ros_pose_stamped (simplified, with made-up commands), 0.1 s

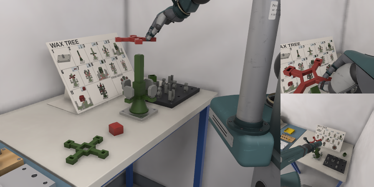R 369 364 1096, -6 63 -77, 100 9 0, 2, tips 15 35 124, 16 59 126, 7 45 62. Base. Camera -572 439 1220, 94 -5 -34, -5 -100 1
pose: {position: {x: 0.3695, y: 0.3637, z: 1.0965}, orientation: {x: -0.636, y: -0.694, z: -0.226, w: 0.250}}
gripper: {position: 0.0017}
thumb: {thumb_x: 0.0153, thumb_y: 0.0353, thumb_z: 0.1244}
index: {index_x: 0.0157, index_y: 0.0586, index_z: 0.1255}
middle: {middle_x: 0.0066, middle_y: 0.0455, middle_z: 0.0625}
base: {forward: 0.0000, left: 0.0000, turn_left: 0.000}

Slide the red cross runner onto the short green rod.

pose: {position: {x: 0.3722, y: 0.3516, z: 1.0889}, orientation: {x: -0.648, y: -0.681, z: -0.232, w: 0.251}}
gripper: {position: 0.0000}
thumb: {thumb_x: 0.0177, thumb_y: 0.0512, thumb_z: 0.1192}
index: {index_x: 0.0183, index_y: 0.0425, index_z: 0.1196}
middle: {middle_x: 0.0066, middle_y: 0.0455, middle_z: 0.0623}
base: {forward: 0.0000, left: 0.0000, turn_left: -0.001}
